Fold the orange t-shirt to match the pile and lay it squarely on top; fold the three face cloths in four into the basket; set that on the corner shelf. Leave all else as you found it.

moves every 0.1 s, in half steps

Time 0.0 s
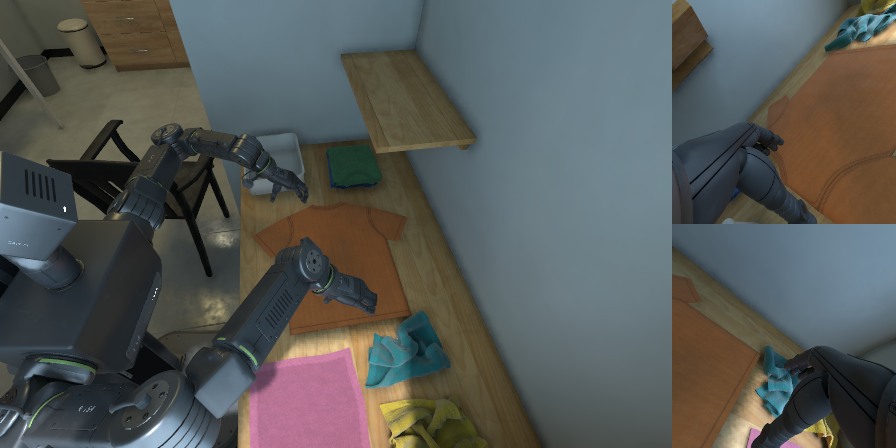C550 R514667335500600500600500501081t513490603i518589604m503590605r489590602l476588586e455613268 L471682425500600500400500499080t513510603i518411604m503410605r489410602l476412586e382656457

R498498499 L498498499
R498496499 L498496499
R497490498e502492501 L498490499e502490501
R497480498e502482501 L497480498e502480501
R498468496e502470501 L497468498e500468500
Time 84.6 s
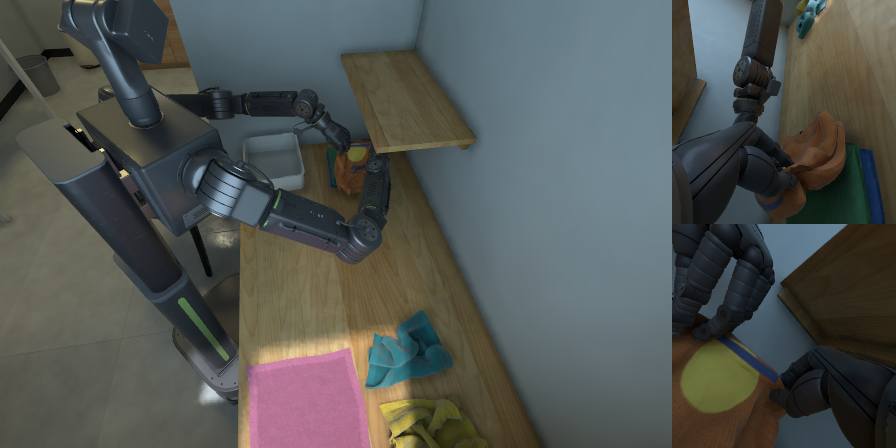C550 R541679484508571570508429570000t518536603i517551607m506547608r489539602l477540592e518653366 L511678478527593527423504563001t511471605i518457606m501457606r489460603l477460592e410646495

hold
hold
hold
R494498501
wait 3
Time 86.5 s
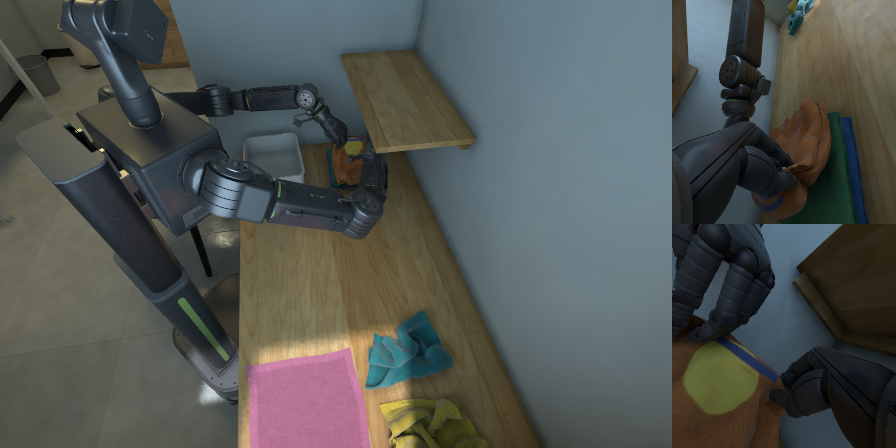C550 R538683499506577564508436576000t518536603i517551607m506547607r489539602l477540592e520648381 L508683493521594526426498567001t511471605i518457606m501457606r489460603l477460592e409645497

R492526531490500500500 L492528531503504507500
R492530529490498500500 L492530529503504507500
R491530526490498500500 L493532527503504507500
R493530524489498502500 L493532524503504507500
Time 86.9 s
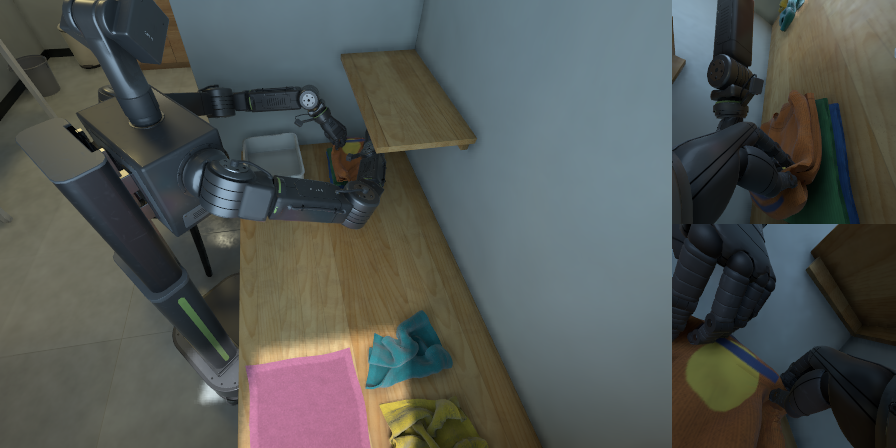C550 R537689504505580559507440580000t518536603i517551607m506547607r489539602l477540592e518647389 L507688498518595527428494569001t511471605i518457606m501457606r489460603l477460592e411645496

R495528521487498501500 L494534523503504507500
R494528518486498500500e489488546 L494532518501506508500
R494526515487498501500e490486542 L494530515
R495522514489500502500e488490538 L495524511501504506500
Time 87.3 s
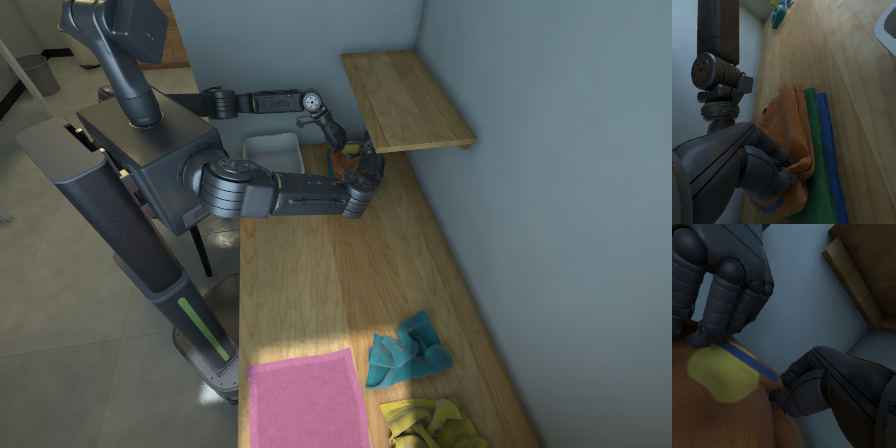C550 R537694507504585553507447584000t518536603i517551607m506547607r489539602l477540592e516646395 L507694501515595527430491571001t511471605i518457606m501457606r489460603l477460592e413645494

R496518509492500501500 L497520508
R495512507493500500500 L497514505500502503500
hold
hold
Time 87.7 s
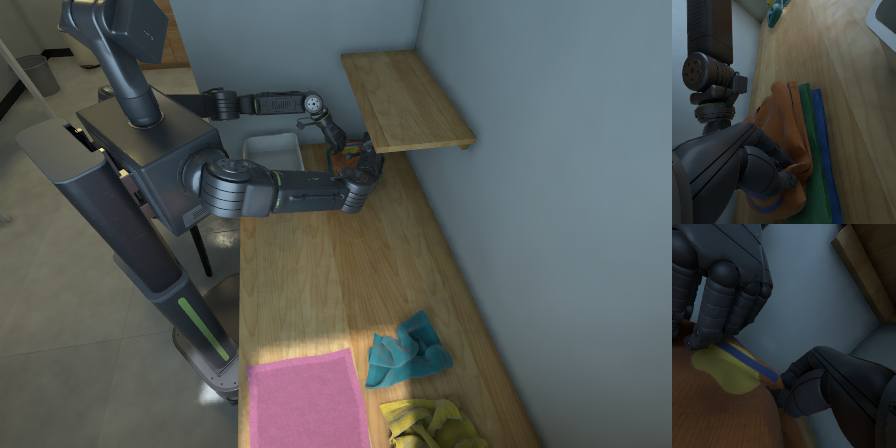C550 R536697508504587550507450586000t518536603i517551607m506547607r489539602l477540592e515645399 L507697502513596526431490572001t511471605i518457606m501457606r489461603l477460592e415645492

hold
hold
Rt499526486i499478491m498488494r500502500l499502500 L497500500t506466483i498518491m503510495r500499500l499498501
R497498500t496507496i500494497m498500497r499510501l498509501 Lt503484493i500502498m502498498r499488501l497490502
Rt495485501i500509499m498515499r498522501l499522501 Lt502507499i500484500m500484499r499480502l499477501
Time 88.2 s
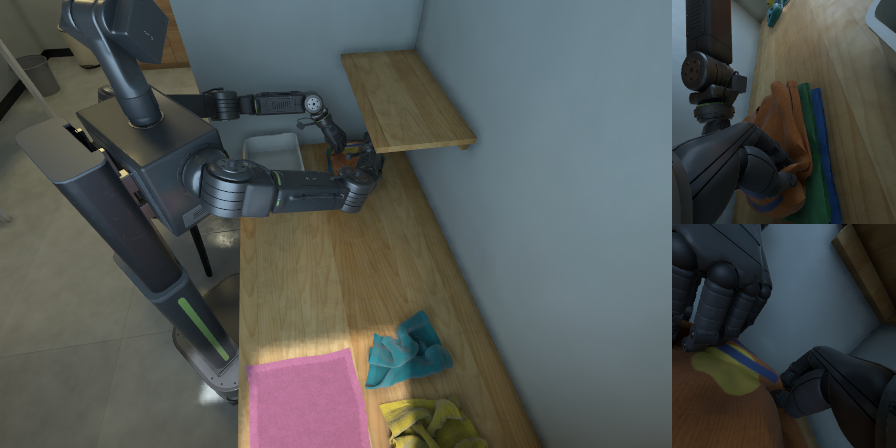C550 R536697508504587550507450586003t517535603i518552607m504549607r489545603l475546593e515645399 L507697503513596527431490572003t511469604i518454606m502453606r488454603l475454593e415645492

R499496502t495477501i500513498m499517499r500521500l501523500 L497498500t501518500i500480500m501477500r500478499l501476499
R499496502503500500500t496476501i500515499m499513498 L494498501t501521501i499483499m502481499r501484499l502484498
R499494502t497480500i500509500m500508499r501509499l501508499 L494498501501500498500t500513500i499484498m501491499r501491498l502493498
R499496502t498486499i500503500m500503499l501504499 L494498501t500504500i499489498m500499499
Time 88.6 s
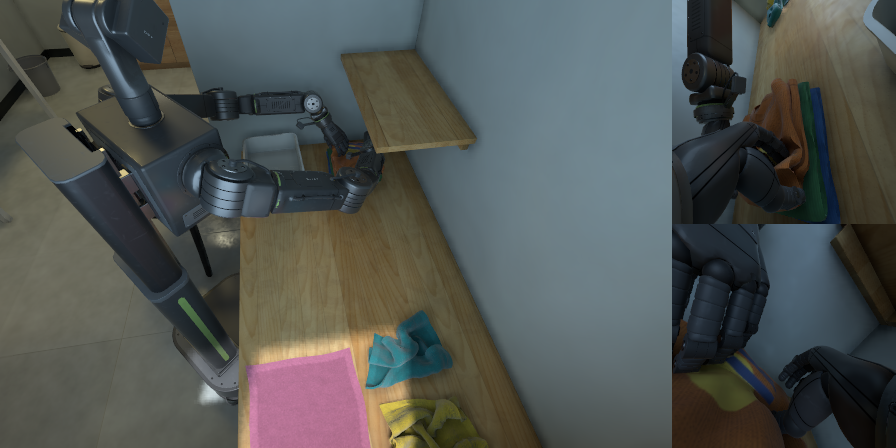C550 R537696509504586551507449586042t512511604i518566605m503565605r489564602l476566592e514646400 L506697503514595527431490572042t512488604i517433604m503433605r489434602l477433592e414645492

R498494503 Li499492499
R498494503503500500500i500499500 L496498502501500498500t500499500l500499500
R498494503t500497500 L496498502i500499500
R498494503503500500500t500499501 L496498502i501501501
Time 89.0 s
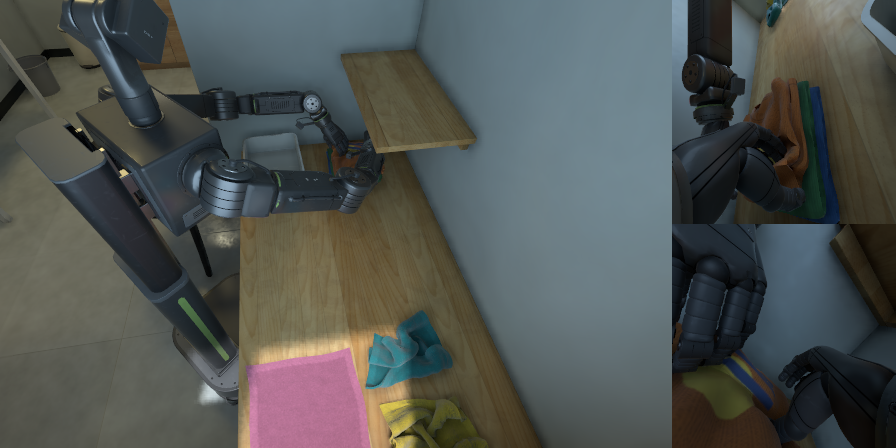C550 R537696510504586552507448585046t512507603i518566605m503566605r489566602l477568592e514646400 L506697504514595527431490572043t513487604i517428604m503434605r489433602l477432591e414646493

R498492506503500500500t500500501 L494498501t500496500i501502501r500504500l500504500
R498492506504500498500t501502501 L494496501t501491499i501506501m500502500
R498492506506500499500t501503501 L494496501t501489498i500507500m500503499
R498490503506500499500t501503500 L497492500t500492499m500503500r500503500l500502500
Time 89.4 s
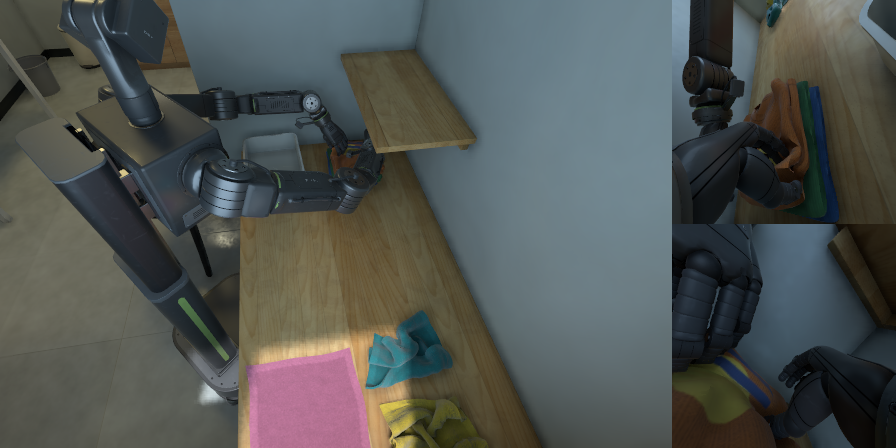C550 R537695511504584553506446584045t512509605i517566605m503566605r489566602l477568592e513648401 L506697504514595527431490572032t513480604i518434605m503436605r489437602l477436591e413646493

R496488499508502499500t500503500 L498490499501500498500t500497500i500503500m500503500r500503500l500503500
R496482495511502498500t500503500 L501484496501498496500t500501500r500503500l500503500
R497476488514504498500 L501478491m500502500r500503500l500503500
R498470482516504499500t500502500 L502470487499496494500t500502500r500503500l500503500
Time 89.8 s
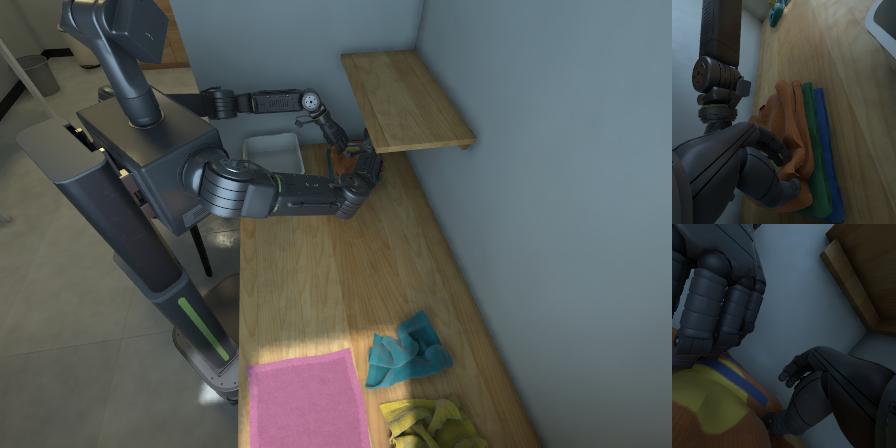C550 R537693511505581558507442581041t513512605i517566605m503566605r489566602l477568592e513650398 L506694504516595528430491571027t513478603i518436605m503439605r489441602l477439591e412645494

R498466479516504499500 L504466483499496494500t499508501i500499500m500497500r500495500l500495500
R499466474516504499500 L504464481500496493500t499509501i500498500m500495500r500492500l500493500
R499466470516504499500 L504466478500494493500l500493500
R500466463513504499500 L503466472499494492500
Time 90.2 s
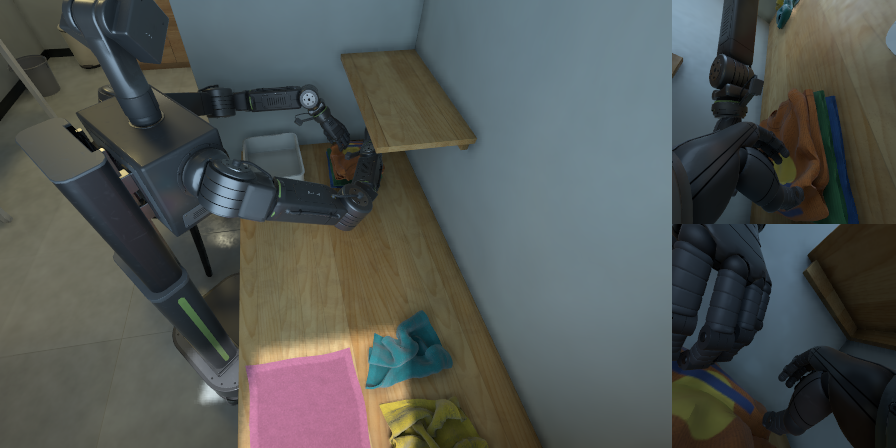C550 R537686506508575566509434574040t513513605i517566605m503566605r489566602l477568592e514653391 L507688500519594528428494569039t512486604i518435605m503435605r489434602l477433592e411645495

R501468454511502498500 L503468468497494493500e494494508
R503470448510502500500 L504470466497494493500
R504472446510502500500 L504472466497494493500
R503476451508502499500 L503476468499496494500
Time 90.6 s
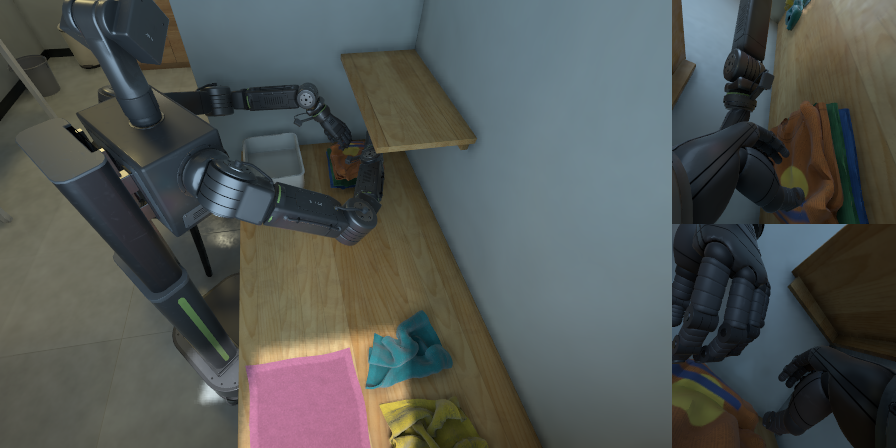C550 R538681498509571570509429570040t513513605i517566605m503566605r489566602l477568592e516654381 L509683494522594528425498566039t512487604i518435605m503435605r489434602l477432592e409644497

R501478457507502497500 L501480471499496494500
R501484464506502499500 L501484478
R500486473 L500488483498498496500
R499490484 L500492490
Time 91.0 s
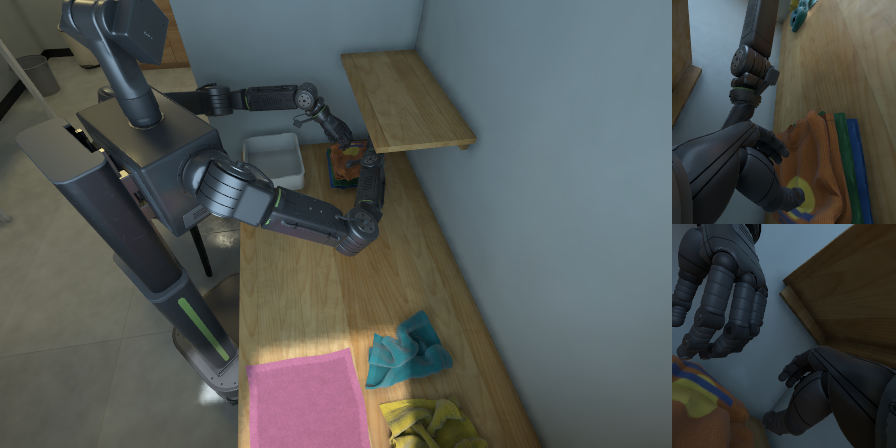C550 R539679492511569572510427568040t513513605i517566605m503566605r489566602l477568592e517655373 L509681491523593528424500565039t512487604i518435605m503435605r489434602l477432592e409644497

hold
hold
hold
B499499497
B496498489
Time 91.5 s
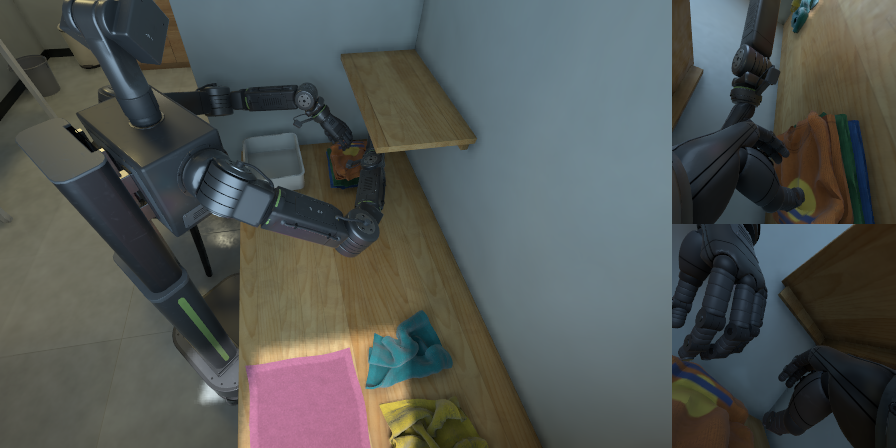C550 R539678491511568572510427568040t513513605i517566605m503566605r489566602l477568592e517654372 L510680490524593527424501565039t512487604i518435605m503435605r489434602l477432592e409644497

B491496477
B486494465
R497496493 B481491454
B477490445
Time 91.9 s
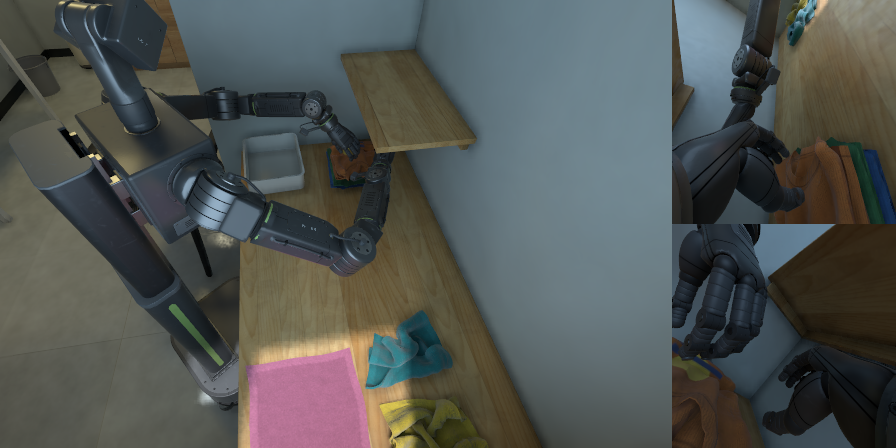C550 R546679471518569571517427567040t513513605i517566605m503566605r489566602l477568592e513654354 L517680473526593524431501572039t512487604i518435605m503435605r489434602l477432592e418644490

B474489437
B472488430
B470487425
B468487423
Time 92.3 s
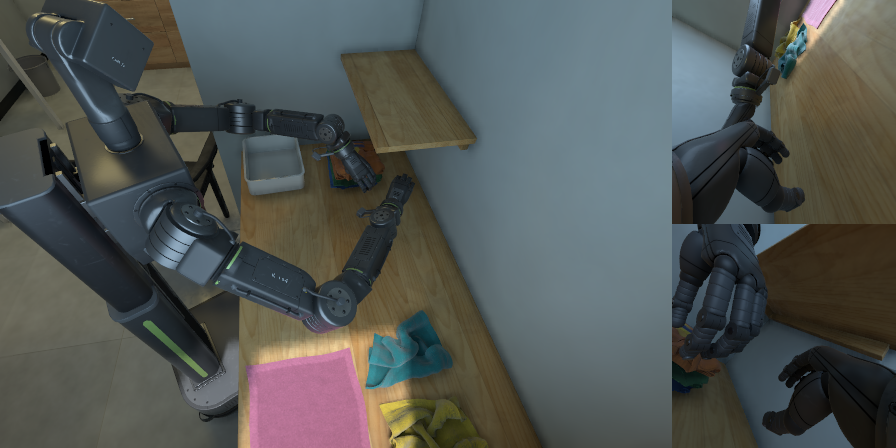C550 R556679427532568566530427562040t513513605i517566605m503566605r489566602l477568592e499654320 L527680435531593519447500585039t512487604i518435605m503435605r489434602l477432592e433644472

B468487422
B469487424
B470487427
B472488432
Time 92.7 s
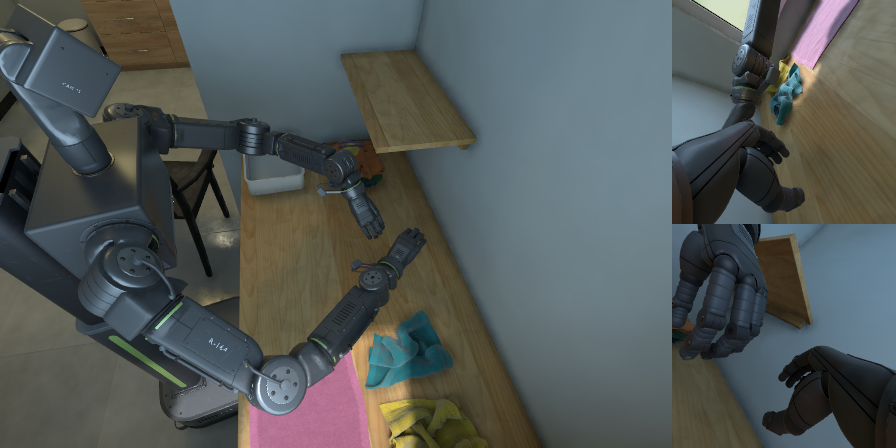C550 R555678377546568557543427553040t513513605i517566605m503566605r489566602l477568592e476654286 L529680391534593511468500595039t512487604i518435605m503435605r489434602l477432592e446644448

B476490439
L496498502 B479491448
B483492458
B488494469
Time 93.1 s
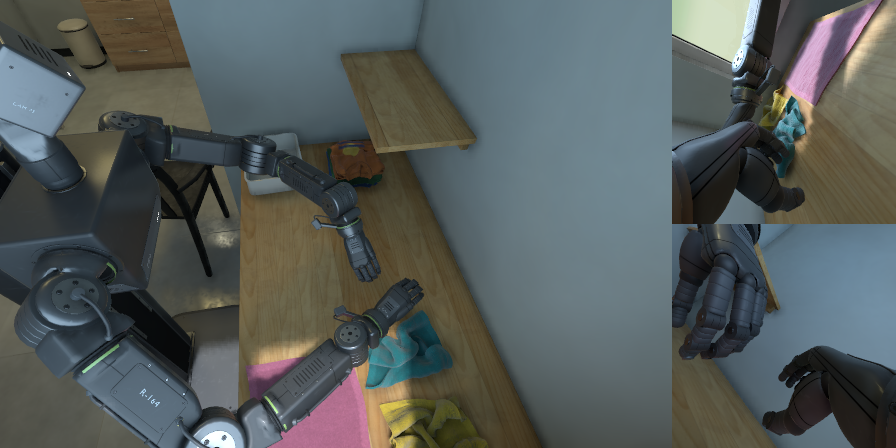C550 R548678343554568549551427546040t513513605i517566605m503566605r489566602l477568592e455654265 L524680361536593506483500599039t512487604i518435605m503434605r489434602l477432592e452644430

B493497481
hold
hold
hold
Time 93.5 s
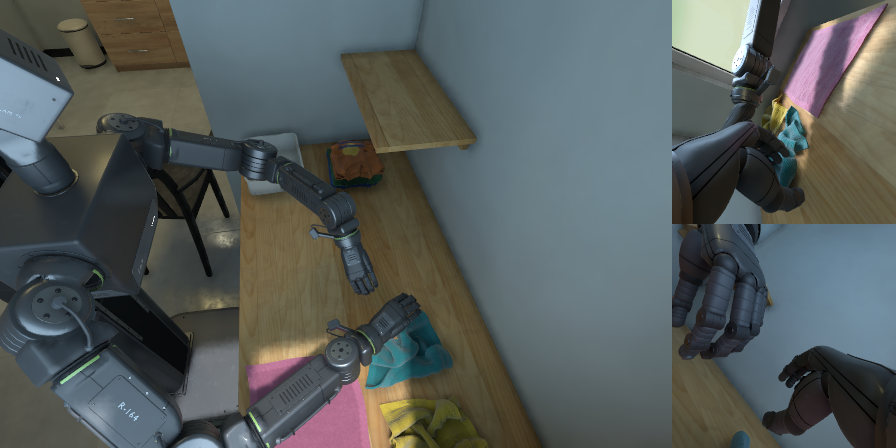C550 R546679336556568547552427544040t513513605i517566605m503566605r489566602l477568592e450655262 L523680355536593504486500599039t512487604i518435605m503434605r489434602l477432592e453644427

hold
hold
R496498502500498500500 L494498508500496500500t500503500i500497500m500497500r500497500l500497500
L495498521499494502500t500509500i500491500m500491500r500491500l501493500
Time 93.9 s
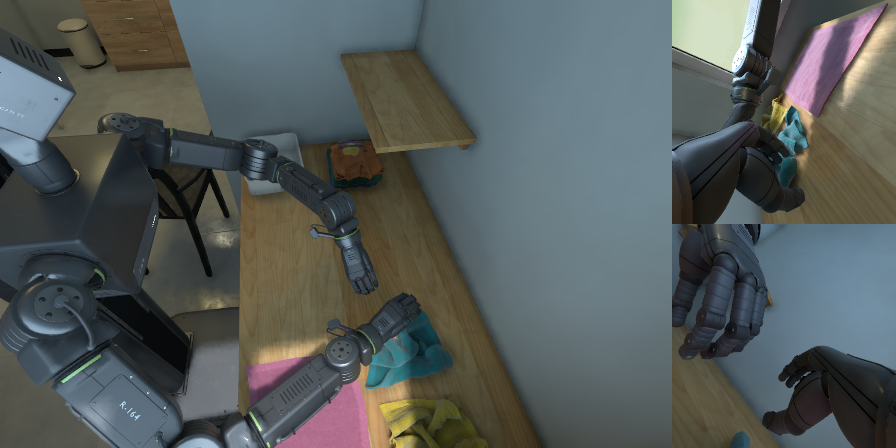C550 R546679336556568547552427544040t513513605i517566605m503566605r489566602l477568592e450655262 L523680355536593505486500599041t512487604i518434605m503434605r489433602l477432592e453644427

R498500506497496500500 L495500531496490502500t500512500i500488500m500489500r500489500l501491499
R495498507496494502500 L493498537496486502500
R495498507496492502500 L490498545496482502500i500496500
R494500505496492502500 L490498552496480502500l499498499
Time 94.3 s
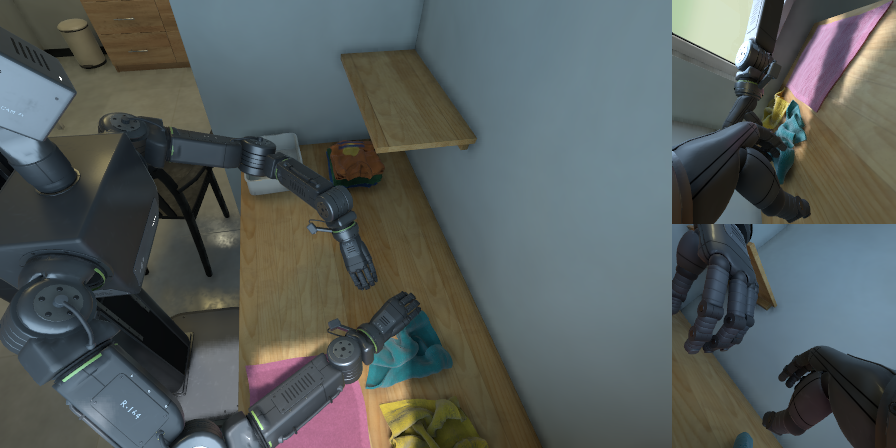C550 R545679337553570548552428547040t513513605i517566605m503566605r489566602l477568592e451654262 L522680361534594506478502598063t512499604i518423605m503423605r489423602l478423591e450645432

R494500508495492504500 L490500559495478504500
R494502508495490504500 L489500566495474504500
R494502508494488505500 L489498573494470505500l500499500
R493502510494488505500 L489500581494468505500
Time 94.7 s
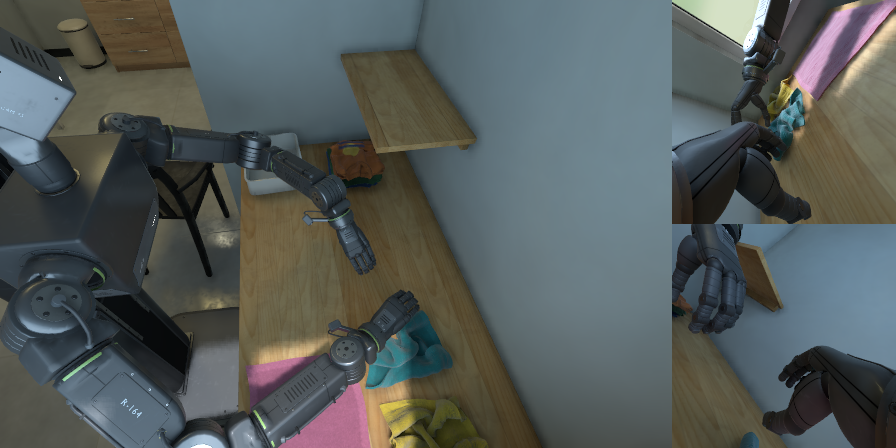C550 R545680338549572549550431552040t513513605i517566605m503566605r489566602l477568592e452652262 L521680372531595507463505593064t512499604i518422605m503423605r489422602l477421590e446647441

R492502511494486505500 L489500588491466506500
R490504510494484505500 L490500593491462506500
R490502510494484505500 L489500598490460507500
R490502510493484507500 L492500600491458509500
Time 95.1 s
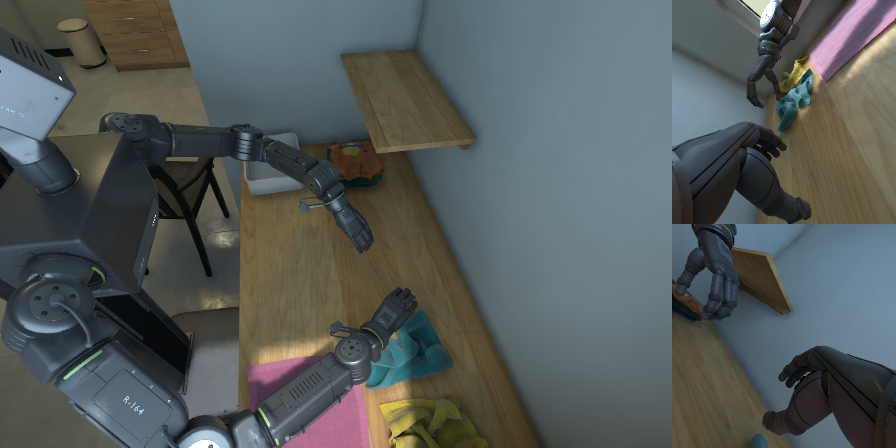C550 R543681340542576550548435559040t513513605i517566605m503566605r489566602l477568592e454650263 L519680388526596508444508582064t512500604i518422605m503423605r489422602l477421590e438648450

R490504510493484507500 L492500600491458509500
R490504507493484507500 L494500601493456507500
R490506507493482507500 L492502600491456506500e461492541
R490504507491484506500 L493502599491458506500
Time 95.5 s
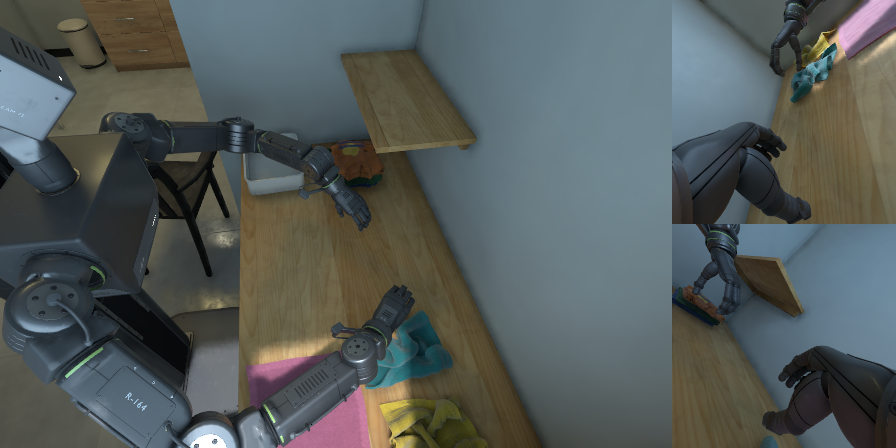C550 R542682341534580550544440566040t513513605i517566605m503566605r489566602l477568592e456649264 L518681406519598509424509564064t512500604i518422605m503423605r489422602l477421590e431647458

R489504509490488507500 L493502599491460506500
R488504506487494508500 L498500599494462505500
R487504508486498510500 L498502602494462505500
R485504507483500510500 L502504604495464504500
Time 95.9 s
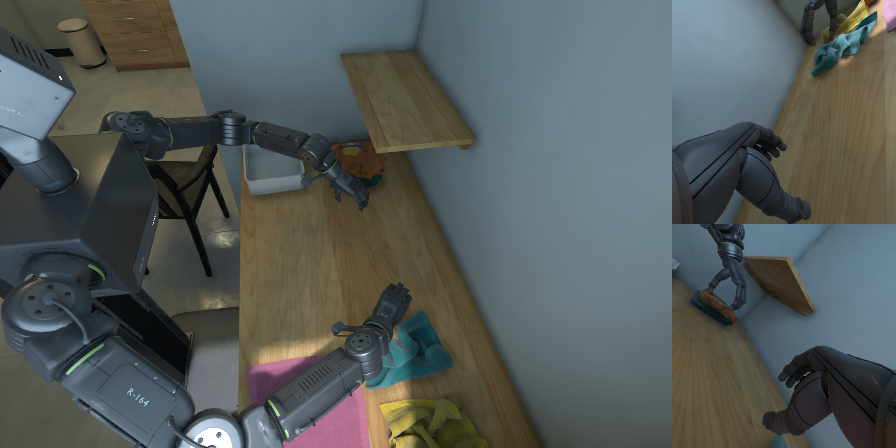C550 R540683342528584547543445572040t513513605i517566605m503566605r489566602l477568592e459645265 L518681421514599508412509546064t512500604i518422605m503423605r489422602l477421590e425646464

R485504507483500510500 L504504608495464504500
R485504507483500510500e519456501 L506504608495466504500
R484504506483502510500e520454502 L508506606493466503500
R484504506484502508500e519454504 L510508606493464503500
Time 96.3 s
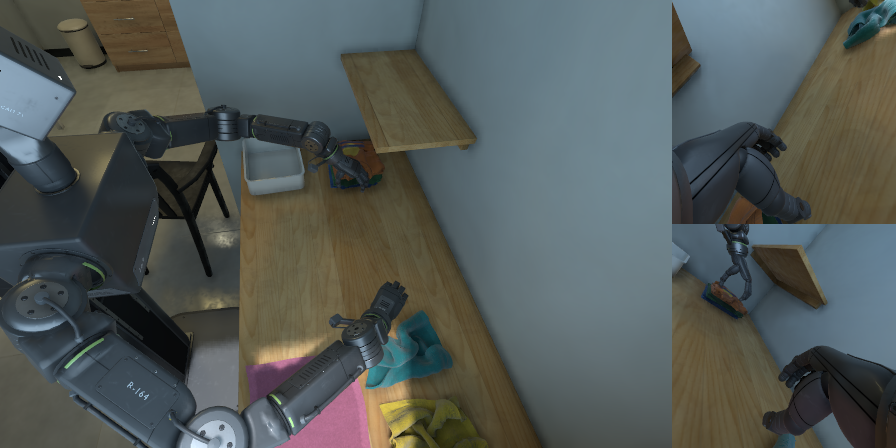C550 R537684344522590537546457577040t513513605i517566605m503566605r489566602l477568592e462637264 L519683442509599506403508524064t512500604i518422605m503423605r489422602l477421590e421644468

R484504506484502508500 L511508601495464504500
R482504504483500510500 L512508597495464504500
R482504504483500510500 L512508590495466504500
R483504503483502510500 L513510581495466504500
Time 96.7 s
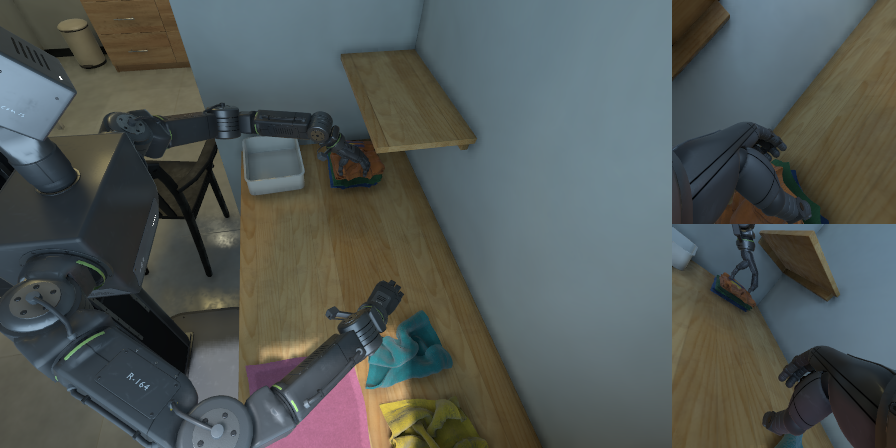C550 R535686344517595528549468581040t513513605i517566605m503566605r489566602l477568592e464629265 L522684460506600503400506502064t512500604i518422605m503423605r489422602l477421590e421644468

R485504504484502508500 L512510570496466502500
R486504502484502508500 L512510558496466502500
R487504501486502510500 L511512547498472503500
R487504498486502510500 L510514537498480503500
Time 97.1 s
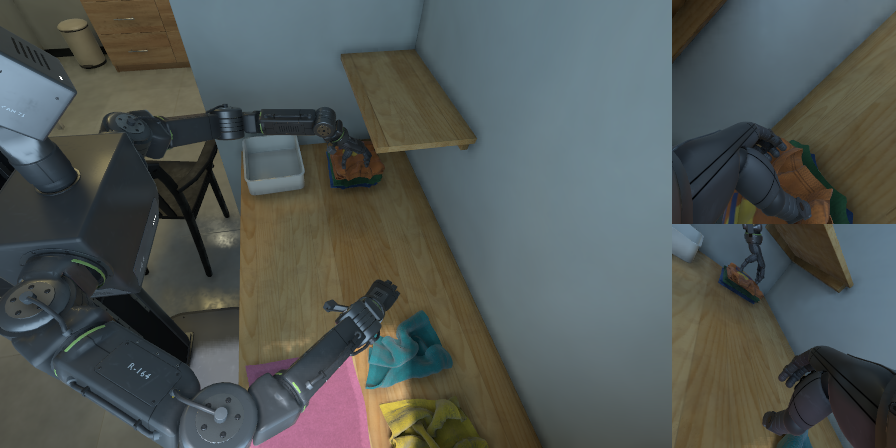C550 R532687345512598519552478583040t513513605i517566605m503566605r489566602l477568592e467623267 L524687471503600501402503482064t512500604i518422605m503423605r489422602l477421590e424643466

R487506498487502508500 L511516530499486504500
R488504496491502506500 L510516524500490503500
R490504497492504504500 L506520516500492503500
R490504497494504505500e508484513 L503522510500492503500
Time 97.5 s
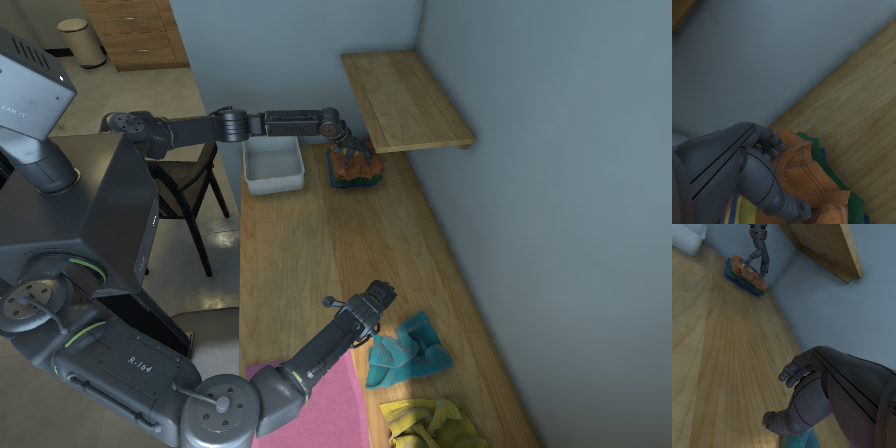C550 R531688344508599513554485583040t513513605i517566605m503566605r489566602l477568592e468620269 L526690476501600500403501475064t512500604i518422605m503423605r489422602l477421590e428644463

R490504497492504504500 L502522504
R491502496495502504500 L499522502
R491502496495502504500 L497522500
R492502497495502504500 L497522498
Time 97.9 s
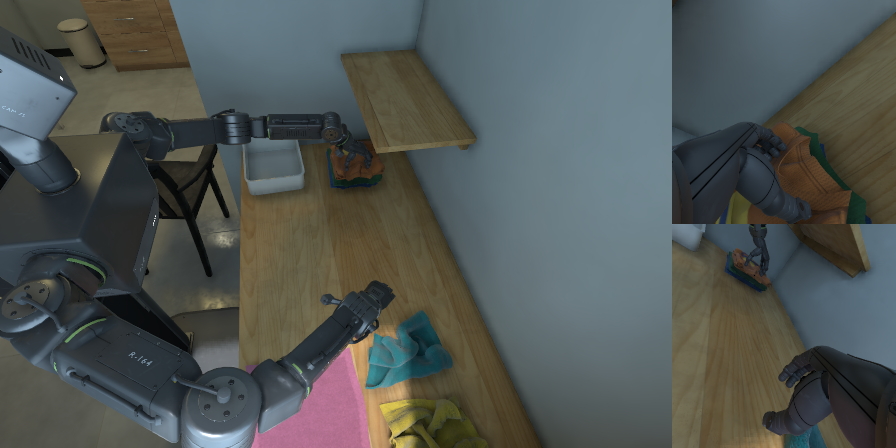C550 R529689344505599508556490582040t513513605i517566605m503566605r489566602l477568592e469617270 L526694477500600500404500473064t512500604i518422605m503423605r489422602l477421590e429645462

R492502497 L497520498
R493502495496502502500 L498518499
L498516499
R495500497496502502500 L498514499t501499500
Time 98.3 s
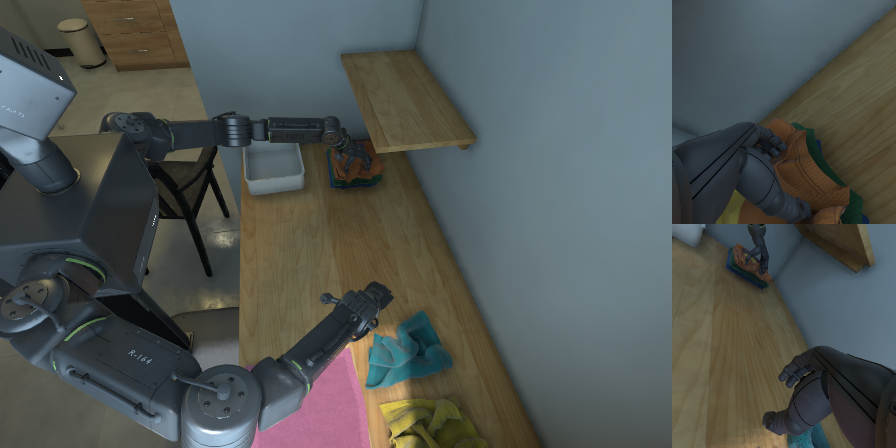C550 R529690343504600506557493582040t513513605i517566605m503566605r489566602l477568592e469616270 L526698477500600500404500473064t512500604i518422605m503423605r489422602l477421590e430646461

L497512498m500499500
R497500498 L497512498
hold
L498504499m501499501
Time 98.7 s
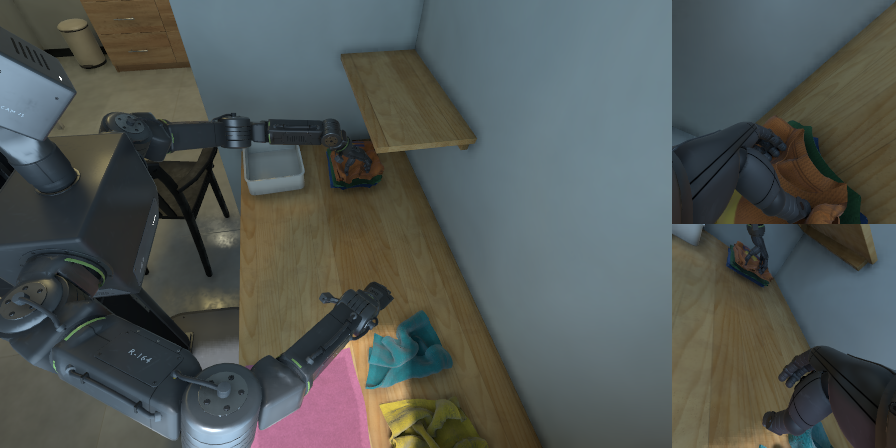C550 R528690343503600505557494582040t513513605i517566605m503566605r489566602l477568592e469616271 L526700477500600501404500473063t513499604i518422605m503423605r489422602l477421590e430647460

Lt500500501
hold
hold
R497498500
Lt500501500i500502500r500501500l500501500
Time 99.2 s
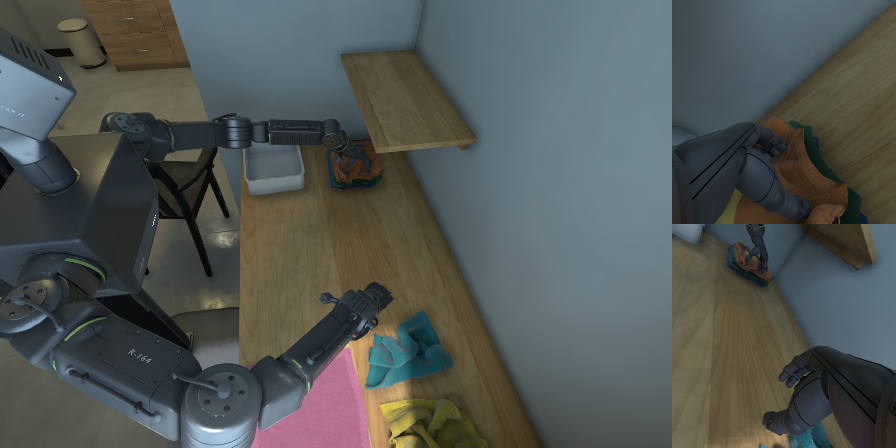C550 R528690343503600505557494582040t513513605i517566605m503566605r489566602l477568592e469616271 L526700477500600501404500473064t512499605i518422605m504422606r489422602l477421590e430647460

Lt500502500i500501501m500499500r500500501l500499500
L495498497t500506500i500495501m500494500r500495501l500496498
Lt500510499i500489500m500490500r500489500l500492497
L492498497t500509498i500489498m500490499r500492500l500492496e499494504
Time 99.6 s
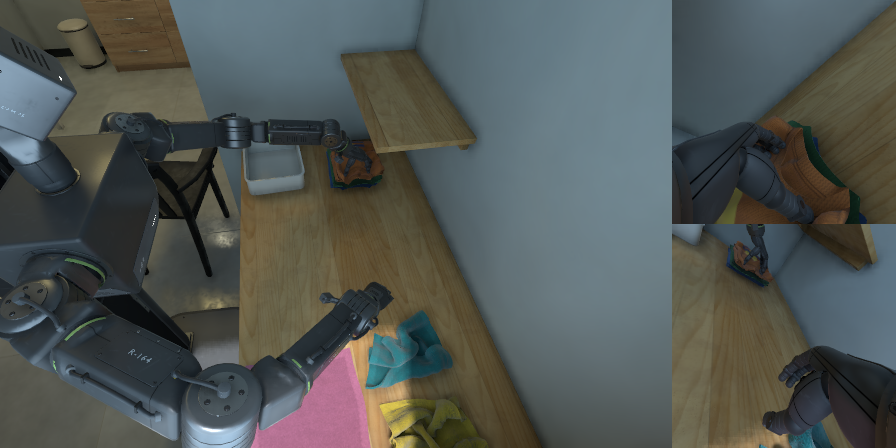C550 R528690343503600505557494582040t513513605i517566605m503566605r489566602l477568592e469616271 L526700476500600501404500473077t512505605i518415605m504415606r489415603l477415588e430647460

Lt501508498i500493498m500492499r500491499
L492498497t501507498m500494499r500494499
L492498497i500499500r500495499
L492498497m499497500r500497499
